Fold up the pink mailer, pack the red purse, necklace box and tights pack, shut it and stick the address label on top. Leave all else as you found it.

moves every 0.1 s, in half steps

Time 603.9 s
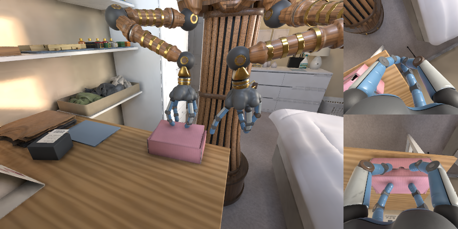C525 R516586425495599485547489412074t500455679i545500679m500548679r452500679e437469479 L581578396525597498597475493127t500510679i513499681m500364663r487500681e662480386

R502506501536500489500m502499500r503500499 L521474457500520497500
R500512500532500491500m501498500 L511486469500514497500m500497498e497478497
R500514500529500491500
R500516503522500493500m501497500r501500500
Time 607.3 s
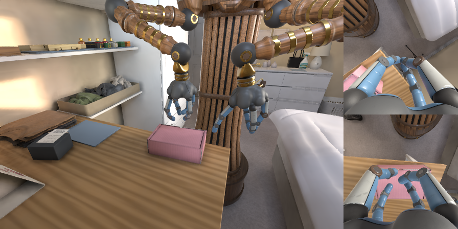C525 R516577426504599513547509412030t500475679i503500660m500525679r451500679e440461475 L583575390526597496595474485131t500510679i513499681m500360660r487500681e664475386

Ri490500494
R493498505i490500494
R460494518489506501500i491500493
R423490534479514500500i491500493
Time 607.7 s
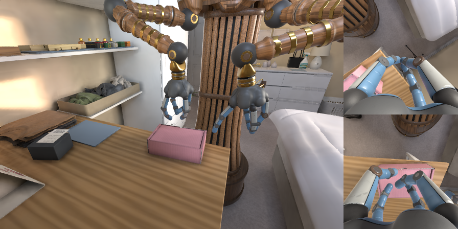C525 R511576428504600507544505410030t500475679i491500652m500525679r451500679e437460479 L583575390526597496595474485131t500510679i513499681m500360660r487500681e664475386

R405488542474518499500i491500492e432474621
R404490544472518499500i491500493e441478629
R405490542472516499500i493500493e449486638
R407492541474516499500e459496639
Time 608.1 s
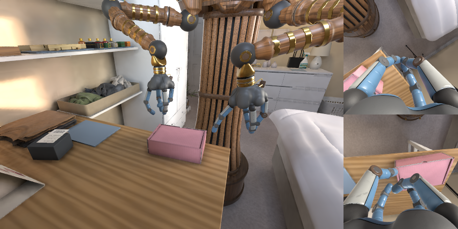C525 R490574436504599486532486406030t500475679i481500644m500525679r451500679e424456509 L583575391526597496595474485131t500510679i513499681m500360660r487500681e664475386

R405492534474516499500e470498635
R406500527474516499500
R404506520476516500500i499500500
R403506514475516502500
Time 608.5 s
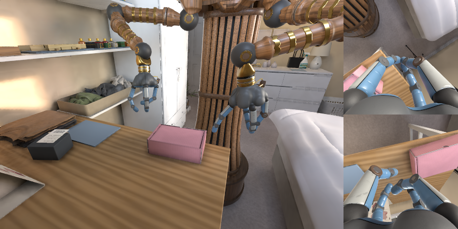C525 R468575441502595468521468407030t500475679i480500642m500525679r451500679e419457538 L583575391526597496595474485131t500510679i513499681m500360660r487500681e664475386

R403508511475516502500e501528609
R401510510476516500500
R401510507476516500500
R403510509476516500500
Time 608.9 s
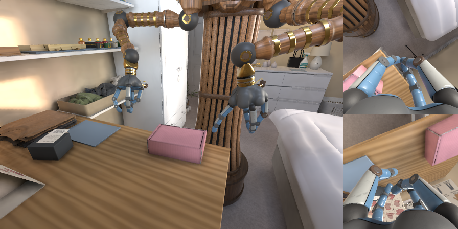C525 R446577442497588452510452413030t500475679i479500642m500525679r451500679e421463561 L583575391526597496595474485131t500510679i513499681m500360660r487500681e664475386

R403510509475514502500
R403512509473514501500
R401512507474516499500e521552561
R401510507476516500500e521550550
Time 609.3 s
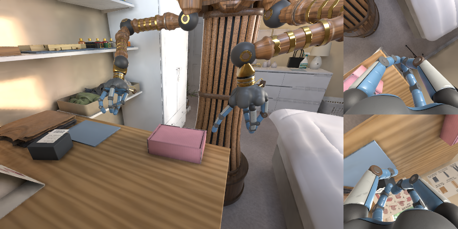C525 R427579444492579439502439421030t500475679i479500642m500525679r451500679e426473578 L583575391526597496595474485131t500510679i513499681m500360660r487500681e664475386

R404510507475516502500e522554545
R404510507475516502500e523560538
R403510506476516500500 L502498501
R401512507474516499500
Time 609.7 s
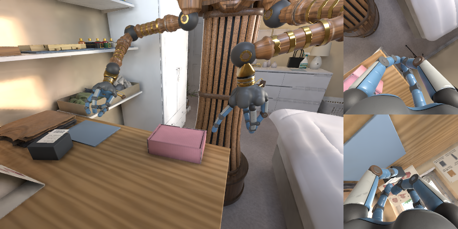C525 R402581445484565426492424435030t500475679i479500642m500525679r451500679e430482586 L583575391526597496595474485131t500510679i513499681m500360660r487500681e664475386

R403512506473516501500
R403512506475516502500
R403510506476516500500
R411510505477516502500
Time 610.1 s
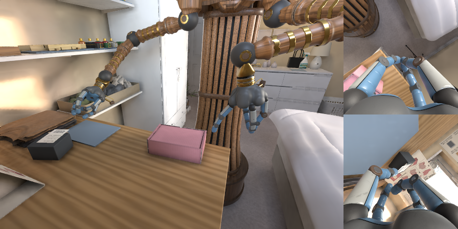C525 R379584446475551418486414451030t500475679i479500642m500525679r451500679e432492587 L583575391526596496595474485131t500510679i513499681m500360660r487500681e664475386

R448506502486512501500
R484500500
hold
R504496498499500502500
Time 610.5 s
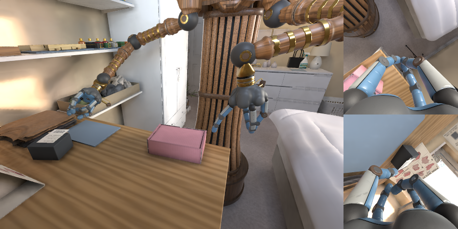C525 R375584446472547416485412455030t500475679i479500642m500525679r451500679e434497586 L583575391526596496595474485131t500510679i513499681m500360660r487500681e664475386

hold
hold
hold
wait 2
R504496498
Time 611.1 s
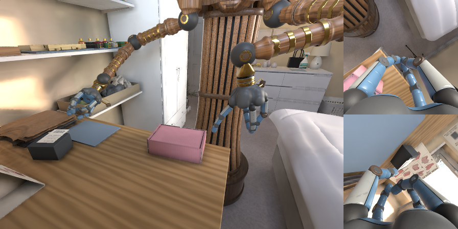C525 R375584446472547416485412456030t500475679i479500642m500525679r451500679e434498586 L583575391526596496595474485131t500510679i513499681m500360660r487500681e664475386

R504496498
hold
hold
R492510467
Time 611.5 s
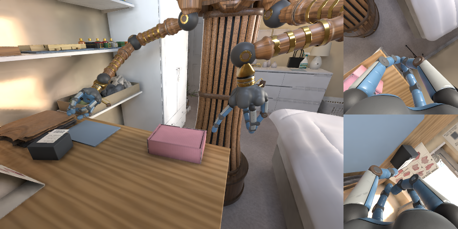C525 R375584445472547416485412456030t500475679i479500642m500525679r451500679e434498586 L583575391526596496595474485131t500510679i513499681m500360660r487500681e664475386

R479522432
R479528426
R483526443
R488520458
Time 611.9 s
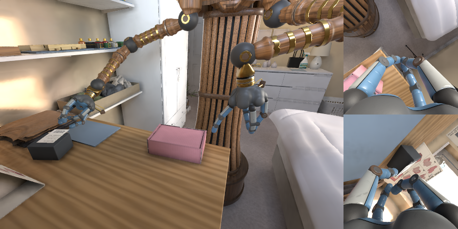C525 R370591431473547416485412455030t500475679i479500642m500525679r451500679e429502571 L583575390526596496595474485131t500510679i513499681m500360660r487500681e664475386

R492514467
R492510472
R492508475
R495506475
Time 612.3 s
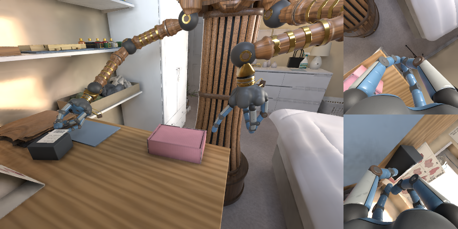C525 R368594425473547416485412456030t500475679i479500642m500525679r451500679e428504563 L583575391526596496595474485131t500510679i513499681m500360660r487500681e664475386

R496502478
R498498487
hold
Rr501501500
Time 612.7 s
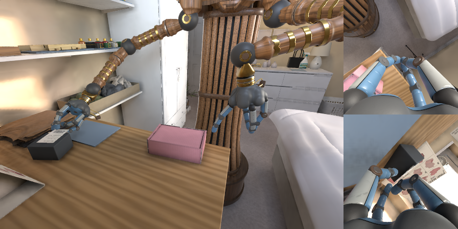C525 R367594422472547416485412456030t500475679i479500642m500525679r450500679e428505560 L583575391526596496595474485131t500510679i513499681m500360660r487500681e664475386

Rr502501500
Rt500510501m500493500r502502501
Rr503501501
Rt500510500m500493500
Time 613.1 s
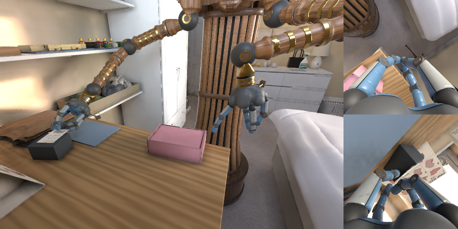C525 R367594422472547416485412456016t500484680i479500642m500519679r450501680e428505560 L583575391526596496595474485131t500510679i513499681m500360660r487500681e664475386

Rt500510498m500493499r504500499
Rm500493499r505499497
Rm500493499r503498497
Rt500503498m500493499
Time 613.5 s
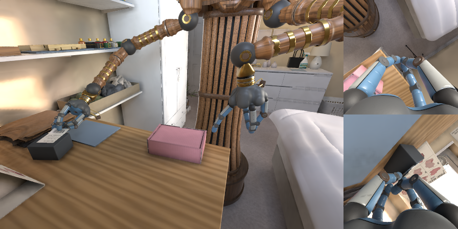C525 R367594422472547416485412456000t500492678i479500642m500512679r453499677e428505560 L583575391526596496595474485131t500510679i513499681m500360660r487500681e664475386

Rt500503498m500493498r499499500
Rm501490497r498501501
Rt500504497m501489495r498501501
Rm501487493r498501501
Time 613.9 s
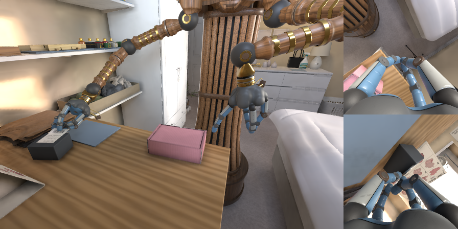C525 R367594422472547416485412456000t500491678i479500642m500509679r452500678e428505560 L583575391526596496595474485131t500510679i513499681m500360660r487500681e664475386

Rt500506497m501487492
Rt500507497m502489493
R504496501t500508496m502490493
R503486500t500509496m502491494
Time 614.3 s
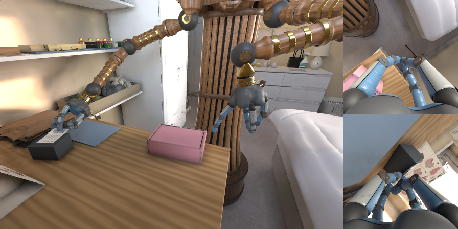C525 R367594422472547416485412456000t500492678i479500642m500509678r451500679e428505560 L583575391526596496595474485131t500510679i513499681m500360660r487500681e664475386

R503474500
R503466503
R506462508
R508460515t500499499m500498498
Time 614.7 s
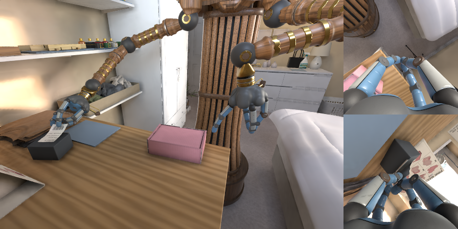C525 R367588422472547416485412456000t500494678i479500642m500509678r451500679e427502563 L583575390526596496595474485131t500510679i513499681m500360660r487500681e664475386

R507456519t500497499m499496497
R509456526t500497499m499494497
R511454533t500498499m498494497
R514452536t500501499m499494497
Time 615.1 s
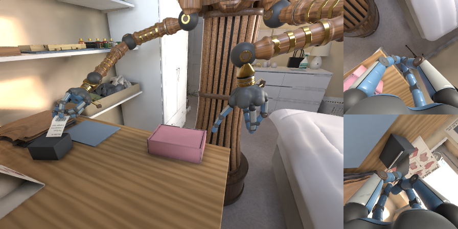C525 R369578429472547416485412456000t500489677i479500642m500506677r451500679e428496571 L583575391526596496595474485131t500510679i513499681m500360660r487500681e664475386

R514452536t500504500m499496498
R510470525
hold
hold
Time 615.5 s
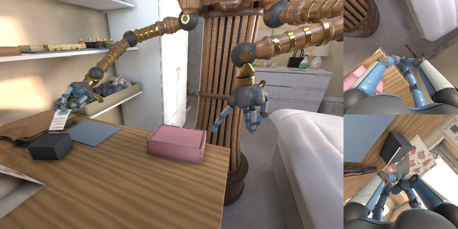C525 R371573433472547416485412456000t500491678i479500642m499507678r451500679e428492577 L583575391526596496595474485131t500510679i513499681m500360660r487500681e664475386

hold
R546496495500502500500
R592492492501504498500
R607486492501506498500
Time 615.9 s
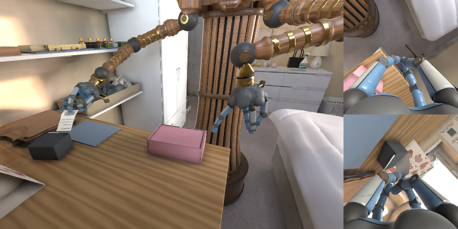C525 R383572432471548417483412455000t500491678i479500642m499507678r450500679e434502583 L583575391526596496595474485131t500510679i513499681m500360660r487500681e664475386

R604486490500508500500
R603490488500508500500
R601492487500506500500
R603492488502506501500e554578496
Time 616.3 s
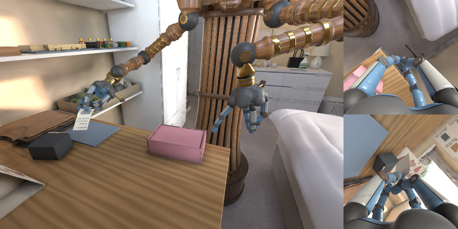C525 R402571429467548419481413455000t500491678i479500642m499507678r450500679e449526588 L583575391526597496595474485131t500510679i513499681m500360660r487500681e664475386

R605492488503506500500e552572492
R604488490501506498500e540554487
R604490490501506498500e513524485
R603492488501506498500e487500481
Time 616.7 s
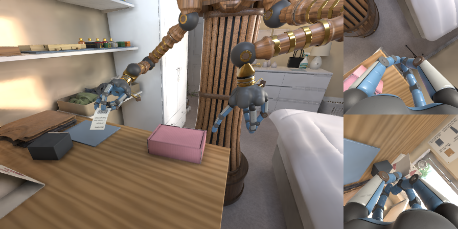C525 R426569427463550422478413455000t500491678i479500642m499507678r450500679e457537586 L583575391526596496595474485131t500510679i513499681m500360660r487500681e664475385

R604494487501504498500e473488474
R605494488503504500500e463482463
R604492490503506500500e457478449
R604490490501506498500e469496441
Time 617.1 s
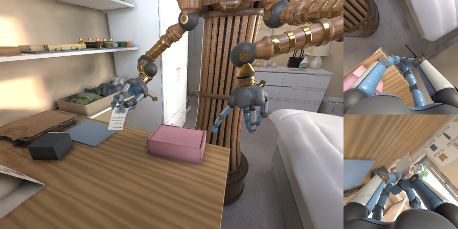C525 R448567424460551424476414455000t500491678i479500642m499507678r450500679e451534580 L583575391526596496595474485131t500510679i513499681m500360660r487500681e663475385

R604492490501506498500e500530439
R605494488503506500500e524554436
R604492490503506500500e535562432
R604492490503506500500e541564427
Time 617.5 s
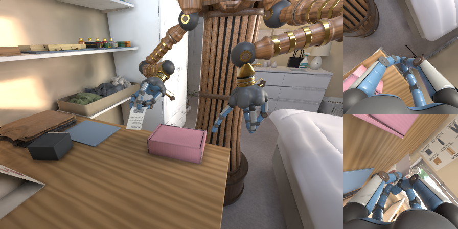C525 R470566421457552426473415456000t500491678i479500642m499507678r450500679e454543567 L583575391526596496595474485131t500510679i513499681m500360660r487500681e664475385

R604492487501506498500e548566426
R604494487500506500500e557564422
R602498485502506501500
R601502478
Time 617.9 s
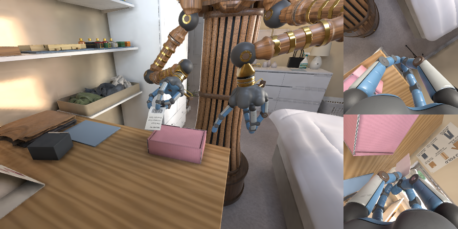C525 R492565418454553429471415456000t500491678i479500642m499507678r450500679e465556551 L583575390526596496595474485131t500510679i513499681m500360660r487500681e664475385

R599508474
R599510474
R592508476
R557504486
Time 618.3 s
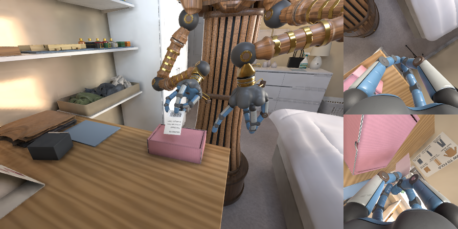C525 R512567412454553429471415456000t500491678i479500642m499507678r450500679e481566537 L583575390526597496595474485131t500510679i513499681m500360660r487500681e664475385

hold
hold
R497498503
hold
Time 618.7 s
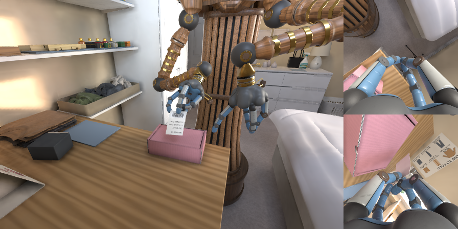C525 R513567412454553429471415456000t500491678i479500642m499507678r450500679e483567536 L583575391526597496595474485131t500510679i513499681m500360660r487500681e664475386

hold
R500500503
hold
R497500503
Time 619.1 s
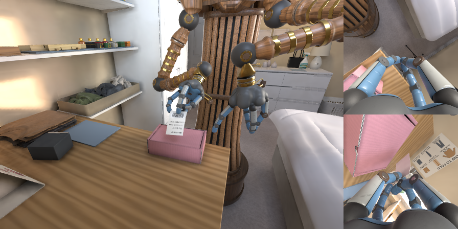C525 R513567412454553429471415456000t500491678i479500642m499507678r450500679e483567536 L583575390526597496595474485131t500510679i513499681m500360660r487500681e664475386

hold
hold
hold
R502508501501502498500
R502518504503502497500
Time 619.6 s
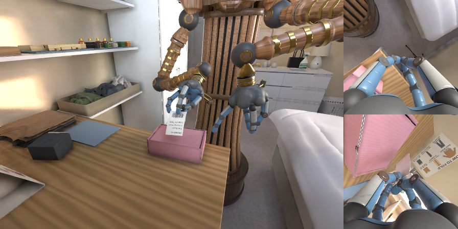C525 R513568412453553429471415456000t500491678i479500642m499507678r450500679e483567536 L583575390526597496595474485131t500510679i513499681m500360660r487500681e664475386

R500526503505502497500
R500532503507500495500 L494498500500502500500
R502534510 L460498494500508497500
R504530520 L421498490498516493500
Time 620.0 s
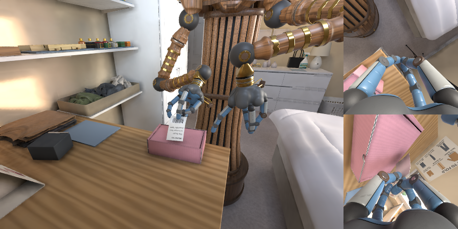C525 R513575413455557431468418453000t500491678i479500642m499507678r450500679e482567538 L580575390526596495595473483131t500510679i513499681m500360660r487500681e660475385

R504530522 L403496490497520492500
R503530524 L401496489497520492500e385498496
R504530522e493496515 L404496489497520492500e384494503
R507532519e495500512 L406496490495520493500e387498508
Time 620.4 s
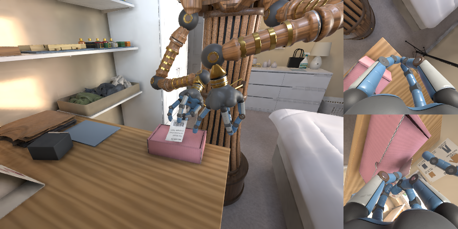C525 R514582417455557431468418453000t500491678i479500642m499507678r450500679e478565541 L559575387532594490589466469131t500510679i513499681m500360660r487500681e635475384

R507532517 L407496491495520493500e393504513
R505530512 L410500491495518493500e402504518
R503520508 L432524496495514496500e419520520
L459544502497510497500e449528516
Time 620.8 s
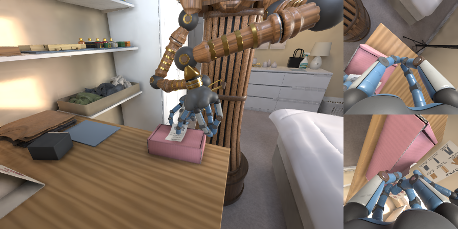C525 R515588420455557431468418453000t500491678i479500642m499507678r450500679e477564543 L541575385535592484583462460131t500510679i513499681m500360660r487500681e613477388

L487542500e475528510
L505528497e497518503
L514524496e508510499
L517532496m498502501
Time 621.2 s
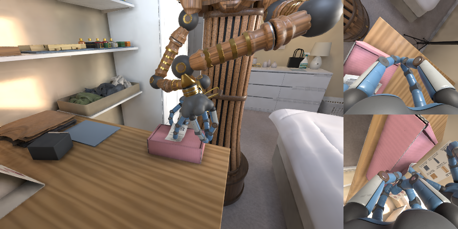C525 R515588420455557431468418453000t500491679i479500642m499507678r450500679e476564543 L538583384533593483582463457133t500510679i513499681m501358659r487500681e612480388

L515536495m498504502
L517540496m497505503
L518544494
L518546494m496506503
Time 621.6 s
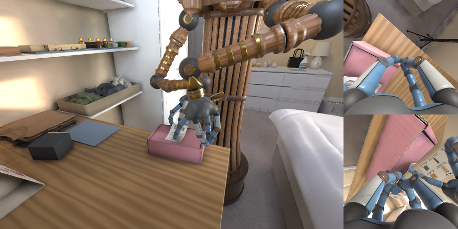C525 R515588420455557431468418453000t500491679i479500642m499507678r450500679e477564543 L539585384526595486584470455134t500510679i513499681m500357659r487500681e619483387

L517542496m496506504
hold
hold
hold
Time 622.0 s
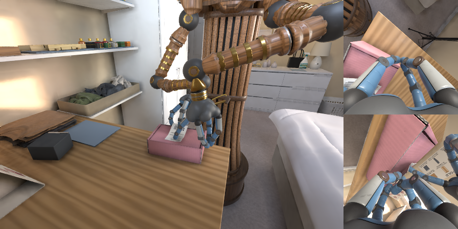C525 R515588420455557431468418453000t500491679i479500642m499507678r450500679e477564543 L540587383522597487585474454135t500510679i513499681m500356658r487500681e622484387

Rt500496500m500507501 Lm497507505
Rt500494500 Lm498507505
Rt500493500m500507501
Rm500507501
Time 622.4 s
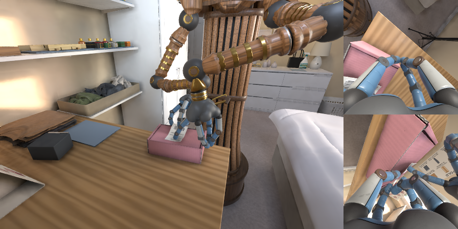C525 R515588420455557431468418453010t500484679i479500642m499513678r450500679e477564543 L540587383522597487585474454136t500510679i513499681m500355657r487500681e622484387

Rt500502499m500507501
Rt500507499m500507500
Rt500511498m500507500 Lm498508506
Rt500511498m500506500
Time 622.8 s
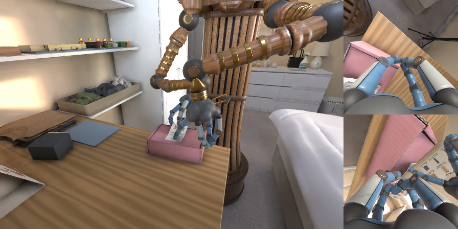C525 R515588420455557431468418453012t500490678i479500642m499521678r450500679e477564543 L540587383522597487585474454136t500510679i513499681m500355657r487500681e622484387

Rt500508498 Lm497509506
Rt500501500m500502499 Lm497509506
Rt500492502
Rt500488503 Lm496509506
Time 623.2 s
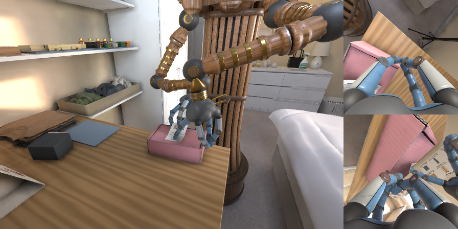C525 R515588420455557431468418453012t500494678i479500642m499525677r450500679e477564543 L540587383522597487585474454136t500510679i513499681m500355657r487500681e622484387

R500500500t500490501 Lm496509507
Rt500489501 Lm496510507
R501500498t500493500
Rt500499500
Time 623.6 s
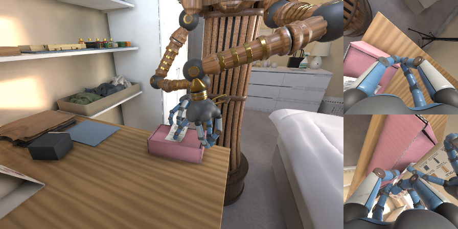C525 R515588420455557431468418453024t500482679i479500642m499525677r450500679e477564543 L540587383522597487585474454136t500510679i513499681m500355657r487500681e622484387

Rt500506500
Rt500510500 Lm497510507
Rt500510499
R500502500t500510499 Lm499511508
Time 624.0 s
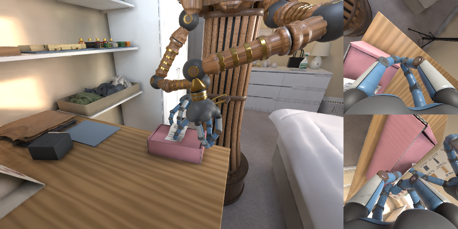C525 R515588420455557431468418453014t500491678i479500642m499525677r450500679e477564543 L540587383522597487585474454136t500510679i513499681m499355657r487500681e622484387

Rt500505499
Rt500498500 Lm500511508
Rt500490501
R498498499508500497500t500490501
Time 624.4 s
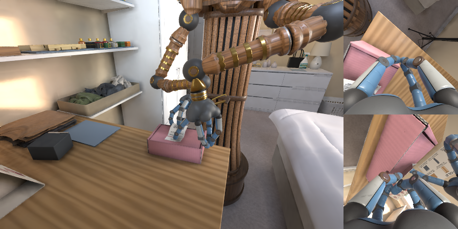C525 R515588420455557431468418453012t500494678i479500642m499525677r450500679e477564543 L540587383522597487585474455136t500510679i513499681m501355657r487500681e621484387

R498496499518500489500t500490500 Lm498512508
R498496499524500484500t500491500 Lm497512508
R498498499526500483500t500495501 Lm496512508
R498498499526500483500t500504501 Lm495512509
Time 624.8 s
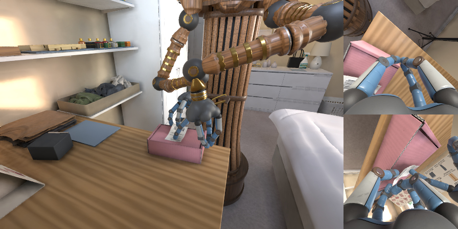C525 R515588420462571442460430441025t500480679i479500642m499525677r450500679e482567541 L540587383522597487585474454135t500510679i513499681m501356658r487500681e622484387

R497496500524500484500t500509500
R496498499526500485500t500507500m500501501 Lm495513509
R495498496526500485500 Lm496513509
R497500497524502484500m501502501 Lm497513509
